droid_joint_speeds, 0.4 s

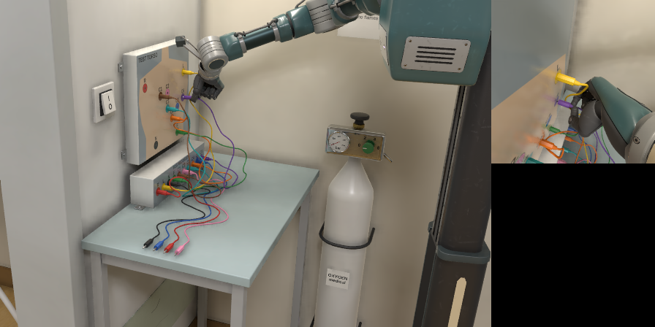R joints 57 63 -78 79 32 -74 142, 570 -519 226, 43 -9 -90, -20 -98 0, 0, tips 14 39 105, 19 52 108, 7 45 63, -10 42 56, -22 42 51. Torso joints 902. Base. Camera 221 1074 656, 11 -93 -36, -99 -13 4

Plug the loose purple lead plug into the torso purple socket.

[0.03, -0.09, 0.02, -0.16, 0.01, 0.03, -0.07, 1.00, 0.000, 0.000, 0.000, 0.000, 0.000, 0.000, 0.000, 0.000, 0.000, 0.000, 0.000, 0.000, 0.000, 0.000, 0.000, 0.000, -0.001, 0.000, -0.002]
